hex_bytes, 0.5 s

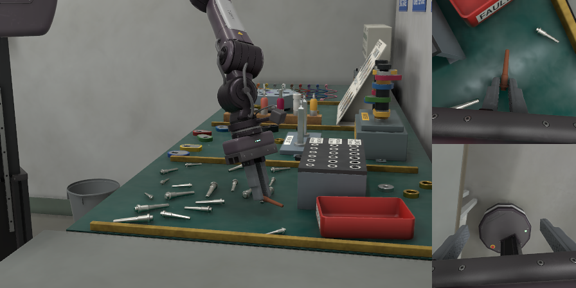R -489 307 808, 0 100 0, -99 0 -13, 110. L 89 363 1092, 23 94 -24, -71 -1 -71, 13. Base. Camera 1311, 0 23 97, 100 1 0

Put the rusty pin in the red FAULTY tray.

800800800800800800000CA06846DA9787D83E1FFF800800800
